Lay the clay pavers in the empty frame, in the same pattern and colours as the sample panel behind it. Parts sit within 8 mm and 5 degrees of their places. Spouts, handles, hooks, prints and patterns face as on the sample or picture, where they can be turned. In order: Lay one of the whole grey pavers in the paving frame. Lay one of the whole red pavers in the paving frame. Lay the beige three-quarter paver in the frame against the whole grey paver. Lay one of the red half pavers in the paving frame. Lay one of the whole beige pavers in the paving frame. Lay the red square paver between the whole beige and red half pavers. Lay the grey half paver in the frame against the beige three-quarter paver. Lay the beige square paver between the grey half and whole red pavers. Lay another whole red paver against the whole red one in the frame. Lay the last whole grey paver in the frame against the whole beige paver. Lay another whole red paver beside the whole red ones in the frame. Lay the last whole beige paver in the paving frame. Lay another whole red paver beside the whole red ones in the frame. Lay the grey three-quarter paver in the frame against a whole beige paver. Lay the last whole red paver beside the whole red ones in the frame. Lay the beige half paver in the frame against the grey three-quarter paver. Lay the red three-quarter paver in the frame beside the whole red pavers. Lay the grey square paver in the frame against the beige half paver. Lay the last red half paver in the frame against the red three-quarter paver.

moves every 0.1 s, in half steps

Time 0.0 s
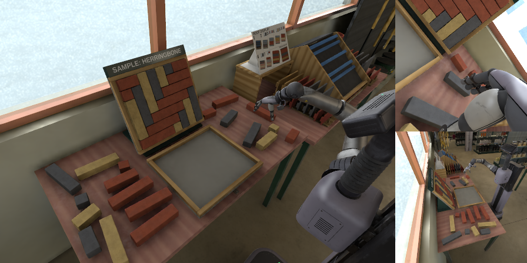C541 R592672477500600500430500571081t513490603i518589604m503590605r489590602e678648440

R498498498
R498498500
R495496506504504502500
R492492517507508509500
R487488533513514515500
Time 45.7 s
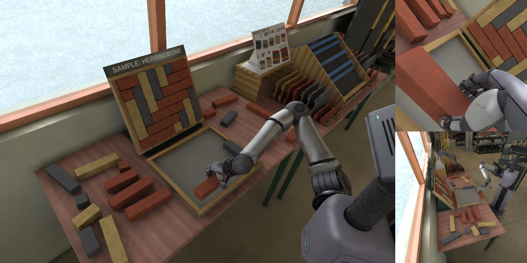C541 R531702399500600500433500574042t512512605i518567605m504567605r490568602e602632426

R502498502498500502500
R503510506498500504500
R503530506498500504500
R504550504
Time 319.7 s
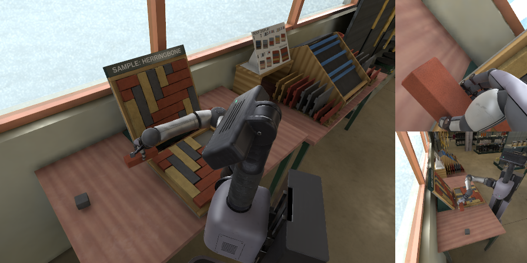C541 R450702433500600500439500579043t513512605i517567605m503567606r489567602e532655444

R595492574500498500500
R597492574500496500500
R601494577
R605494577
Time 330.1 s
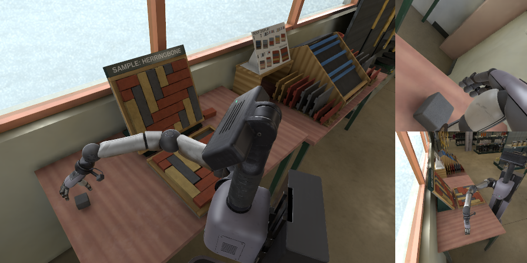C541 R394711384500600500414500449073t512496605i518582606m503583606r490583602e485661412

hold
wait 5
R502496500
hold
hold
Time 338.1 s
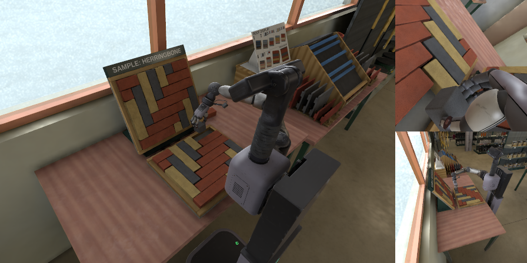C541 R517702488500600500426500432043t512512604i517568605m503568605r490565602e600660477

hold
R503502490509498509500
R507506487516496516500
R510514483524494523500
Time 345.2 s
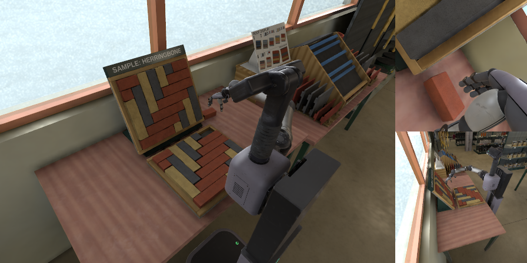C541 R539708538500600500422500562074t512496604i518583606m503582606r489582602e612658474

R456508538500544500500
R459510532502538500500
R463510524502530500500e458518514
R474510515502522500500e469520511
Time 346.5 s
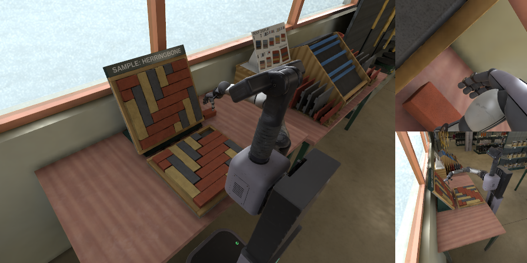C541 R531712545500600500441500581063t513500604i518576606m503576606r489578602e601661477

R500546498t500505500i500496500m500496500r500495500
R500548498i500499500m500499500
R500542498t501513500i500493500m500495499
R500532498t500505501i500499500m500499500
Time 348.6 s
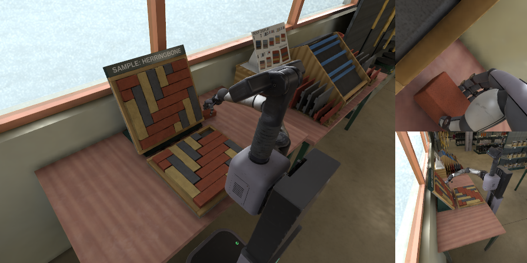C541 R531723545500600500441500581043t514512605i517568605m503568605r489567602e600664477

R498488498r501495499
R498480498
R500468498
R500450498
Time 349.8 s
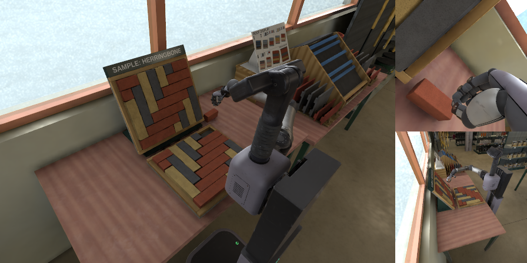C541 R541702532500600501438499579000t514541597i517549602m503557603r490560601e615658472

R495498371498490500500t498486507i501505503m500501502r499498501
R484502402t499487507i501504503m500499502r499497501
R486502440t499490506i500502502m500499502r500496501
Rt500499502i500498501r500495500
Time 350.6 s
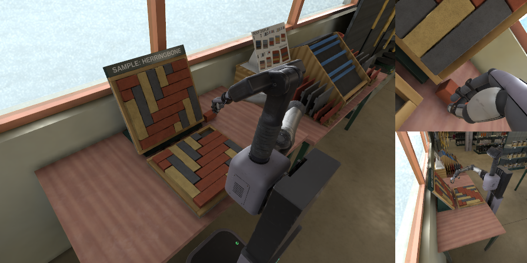C541 R539702518500600500435500576001t513534604i518547605m504548605r489550602e623658468

R498500502t500490500i500507500m500506500r500505500
R497502506t500481500i500517500m500516500r500512500
R494504516500498500500t500473500i500524500m500520500r500522500
R491508525500496500500t500474500i500525500m500521500r500520500
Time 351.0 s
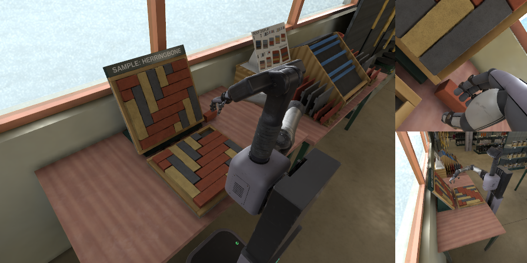C541 R538703519500600500435500576037t513514605i518565606m504564606r489564603e622658469

R488510537500494500500m500517500
R487514549500492500500r500511499
R484516557500492500500
R484518561500492500500
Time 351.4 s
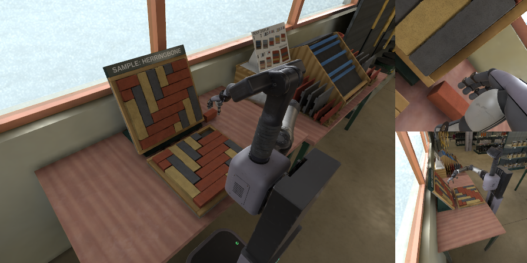C541 R537705526500600499432500574064t513501605i518578605m504577606r489577602e618658471

R482518560502492500500
R482516558502492500500
R485514553502492500500
R488512543
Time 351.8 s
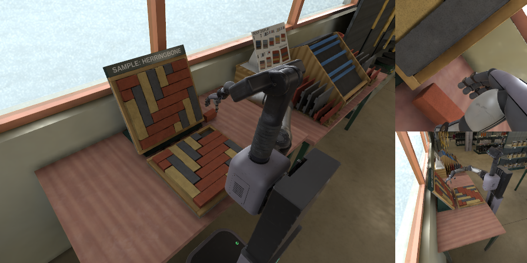C541 R534708535500600500429500571064t513501605i518578605m504578606r489578602e611658474

R491510531500496500500
R494506519
R497502512
hold
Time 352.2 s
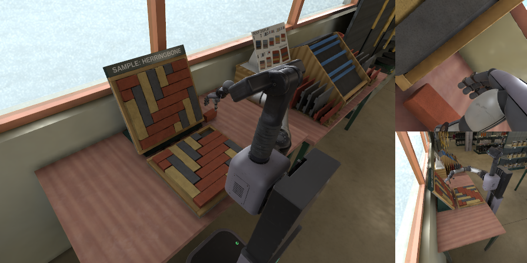C541 R533709540500600499428500569064t513501605i518578605m504578606r489578602e607659476

hold
hold
hold
R498512498500498498500t500506500i500494500m500494500r500494500
R498526498t500502500i500499500m500499500
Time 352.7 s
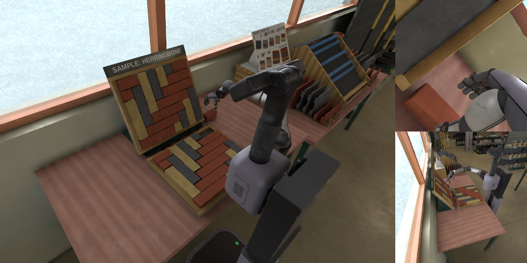C541 R533710540500600500428500569059t513503605i518575605m504575606r489576602e606659476

R498542498t500512500i500494500m500497499r500494500
R498550498t500504500i500496500m500495500r500495500
R498548498t500504500m500495500r500495500
R498544498t500502500i500495500m500495500
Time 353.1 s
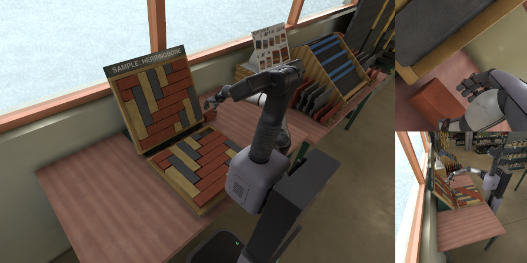C541 R533717540501600499427501569049t513509605i518571605m504571605r489569602e605661476

R500534498t500506500i500497500m500499500
R500524498t501518497i500491499m500496499
Rt500503500i500497500m500498500
Rt500496500i500501500
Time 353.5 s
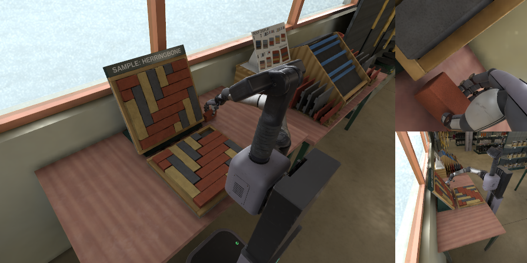C541 R533721540500600500427501569038t513516604i518566605m504568605r489568602e605662476

Rt499492500
hold
Rt500498500
hold
Rt500505500i500496500m500496500r500496500
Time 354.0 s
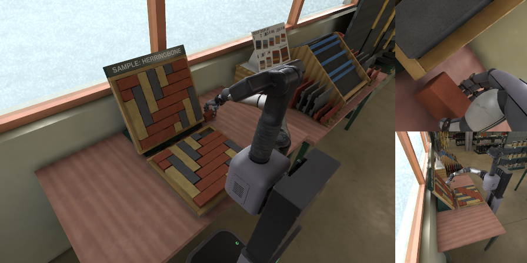C541 R533722540501600499427501569045t512510604i518568605m504568605r489568602e605662476

Rt500506500i500495500m500495500r500495500
Ri500495500r500495500
Rt500504500i500495500m500501500r500495500
Rt500504500i500497500m500499500r500495500
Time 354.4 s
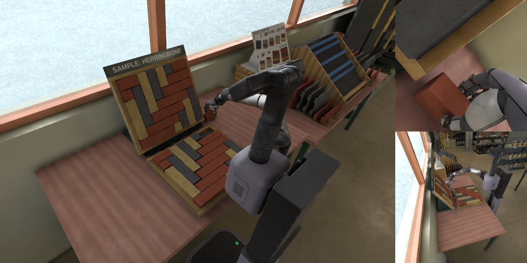C541 R533722540500600499427501569037t513514604i518564605m504564605r489563602e605662476

Rt501516497i499492498m500495499r500498500
Rt502526493i499486497m500492498r500497499
Rt502530491i499484496m500492498r501496499
Ri500483496m500491498
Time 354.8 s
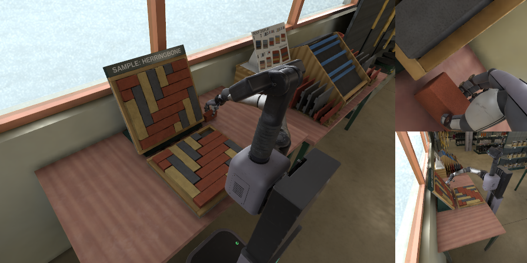C541 R533722540501600499427501569034t513516604i517563605m504563605r489562602e605662476

Rt502529491i500482496
Rt502529490
R498494498
R500492498502498500500
R500486498502494500500
R504482496502488502500
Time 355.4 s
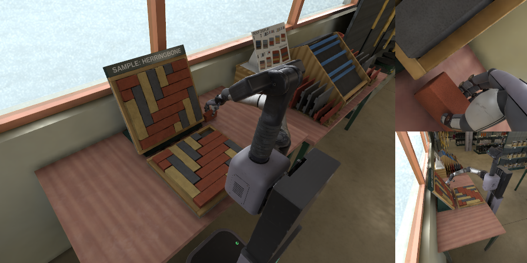C541 R533721540501600500426501567033t513517604i518563606m504563605r490562602e605662476

R511480495502478502500e515506493
R521480492504468504500e525510490
R529484491505460507500
R535484490507458511500
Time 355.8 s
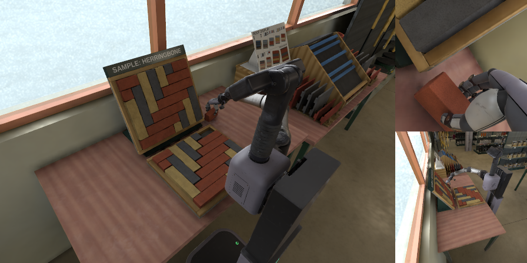C541 R536719539498600501416498554033t514517604i518563606m504563605r490562602e608663475

R535486488508456517500
R537488488510458523500
R535492488513462529500
R535494490514466536500t500529490i500482495m500490497r500496499
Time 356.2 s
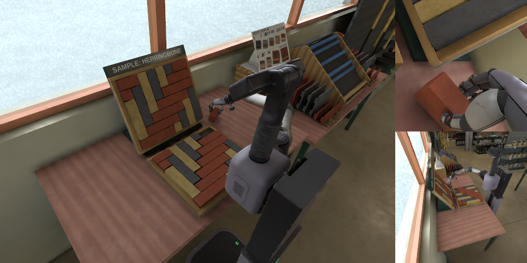C541 R541718538485599505407484534033t514517604i518563606m504563605r490562602e614665473

R533496491514472540500
R531496493514478544500
R527500493513484548500
R525502492513488550500
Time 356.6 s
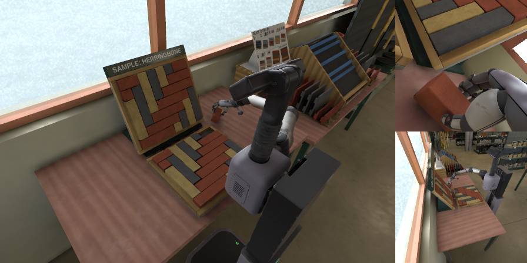C541 R545719537462592508410461521033t513516604i518562605m504562605r489562602e619668470

R525508492513492552500
R525510494513496552500
R521512496511500545500
R516510498510502537500
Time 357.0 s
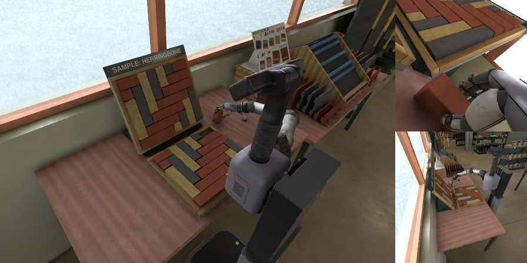C541 R548721536439579512423438516033t512516604i518562605m504562605r489562602e621672468

R510504497506502525500
R506500497
hold
hold
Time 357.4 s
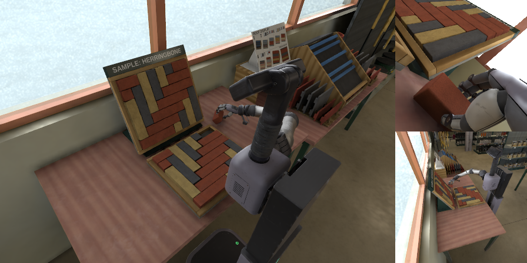C541 R549721537433573514428432515033t512516604i518562605m504562605r489562602e621674467

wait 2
R498498498t501516497i499492499m500496499r500498500
R498500498t501500500i500499500m500499500r500499500
Rt500499500i500502500m500502500r500502500
Rt500498500i500503500m500503500r500503500
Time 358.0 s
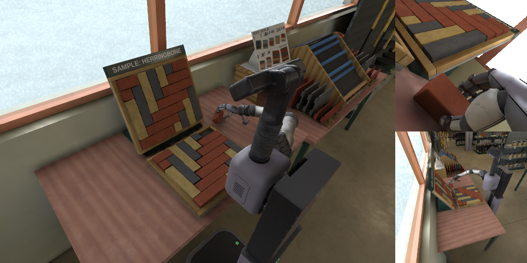C541 R549721536433573514429432515037t513513605i518563606m503563605r489563602e620675468

Rt500498500i500504500m500504500r500505500
Rt500493500i500507500m500508500r500508500
Rt500490500i500509500m500509500r500509500
Rt500493500
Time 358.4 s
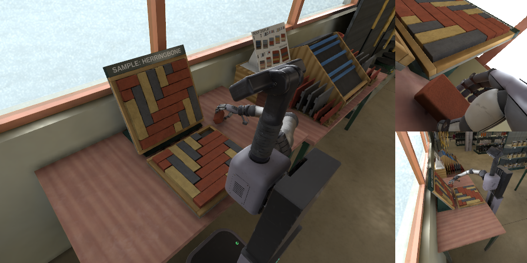C541 R549722536433573514428432515054t513505605i518571606m503572605r489572602e620675468

hold
Rm500501500
hold
Rt500502500
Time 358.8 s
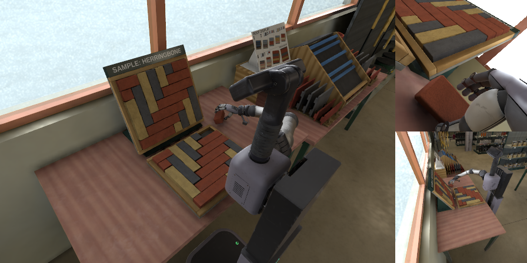C541 R549722536433573514428432515058t513503605i518574606m503574605r489574602e620675468

hold
Rt500503500
hold
hold
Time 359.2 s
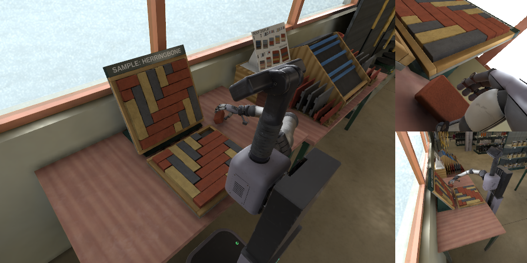C541 R549722536433573514428432515057t513504605i518574606m503574605r489574602e620675468

R502498498t500503500
R504500496
R511502495
R515502493
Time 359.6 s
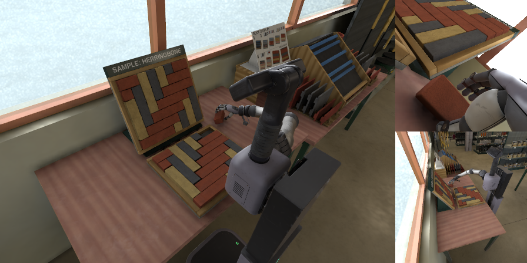C541 R550722536433573514428432515056t513505604i518574606m503574605r489574602e621675467

R519502494
R521500494
R523498494
R521494494500500498500
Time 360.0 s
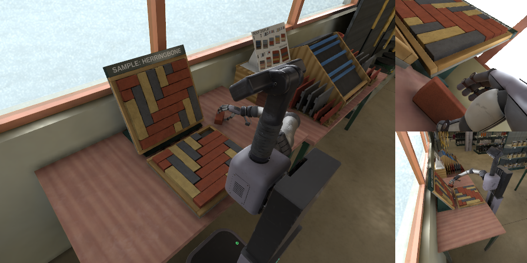C541 R553722536433573514428432515055t513506605i518574606m503574605r489574602e622674467

R515486493499500492500t500499500
R507476495498500482500
R498466498495500471500
R490460499492500461500
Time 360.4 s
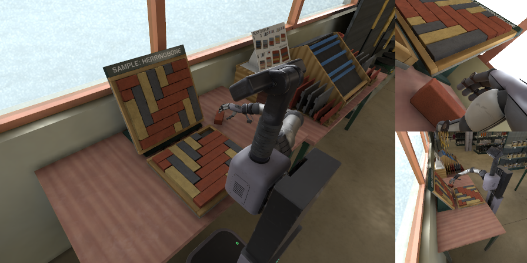C541 R555720535439578513424437516055t513506605i518574606m503574605r489574602e625670466

R486460501491500455500
R482462502491500451500
R481470504491500449500
R481478506491500447500
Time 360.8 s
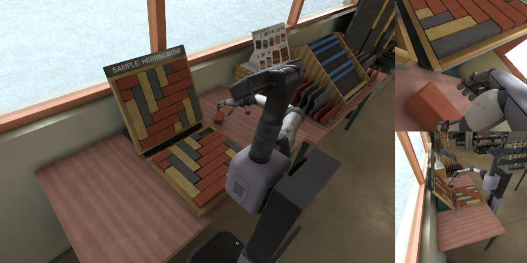C541 R553714535463593507409462518055t513506605i518574606m503574605r489574602e624666467

R481488504489502447500
R481496504489502447500e455500528
R485500505491502451500
R490504503492502457500
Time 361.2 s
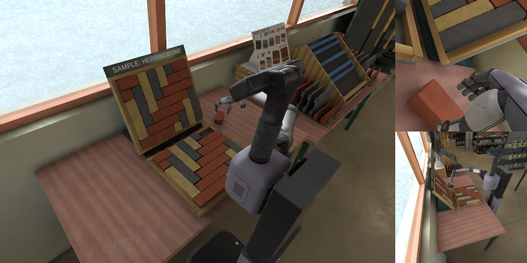C541 R551714536486599502403486519055t513506605i518574606m503574605r489574602e618665470

R494502501495502469500
R496502500
hold
hold
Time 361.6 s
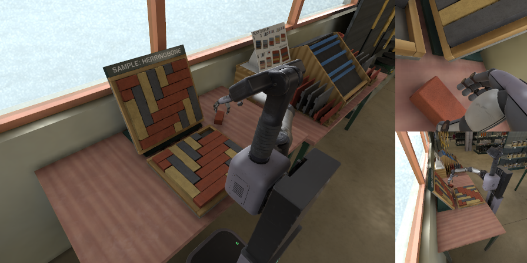C541 R550715536499600500402500521055t513506605i518574606m503574605r489574602e615665472

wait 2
R496502498t500503500i500499500m500499500r500499500
R492506499500502500500t500509500i500496500m500497500
R488512501500504500500t500503500i500499500m500499500
R486516501500506498500t500498500
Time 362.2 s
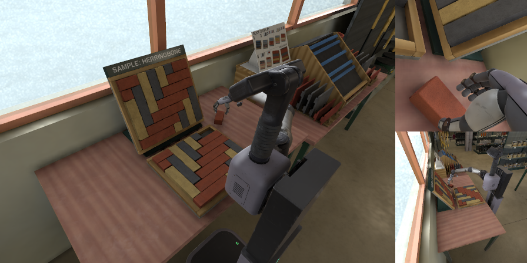C541 R550716536500600500402500521048t513511605i518571606m503572605r489573602e614665473

R488518501
R492518499
R496524500
R498528498
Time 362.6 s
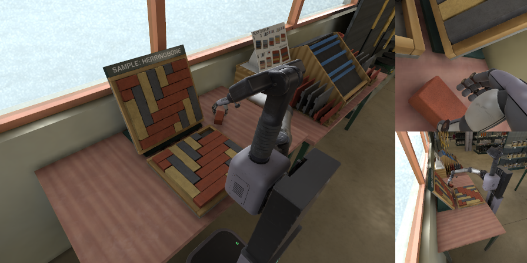C541 R548719537501600500403501523053t513507605i518572606m503572605r489573602e613666473

R500526498
R500520498
hold
hold
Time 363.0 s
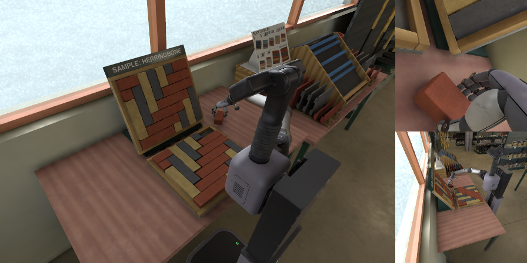C541 R548723537501600500403501523053t513507605i518572606m503572605r489573602e612667473

R498500498
hold
hold
Rt500505500i500496500m500495500r500495500
R498498498
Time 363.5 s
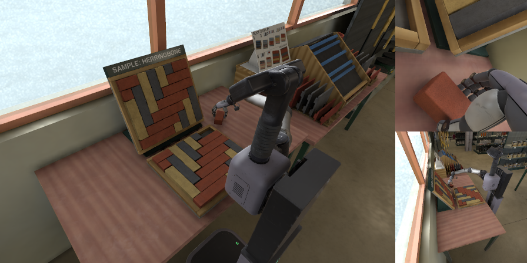C541 R548723537501600500403501523052t513507605i518572606m503572605r489572602e612667473

Ri500496500m500495500r500495500
R498498498500502500500t500504500i500495500m500499500r500495500
Rt500499500i500495500r500495500
R500496498t500505500i500498500m500498500r500499500
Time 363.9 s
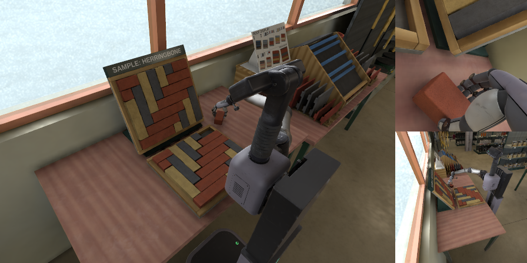C541 R548723537500600500403501524047t513509605i518567606m503569606r489567602e612667473

R500492498t501517498i499493499m500495499r500498500
R500486498t502529494i499487498m500492498r500497500
R500478498t502531492i499484497m500491498
R498468498t502531491i500482496m500489497r501495499
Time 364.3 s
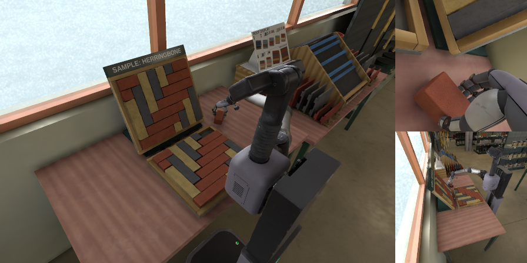C541 R548722537501600499403501524043t513512605i517567606m503567605r489567602e612667473

R498456498
R498450496
R500442496t501531492
R500438496
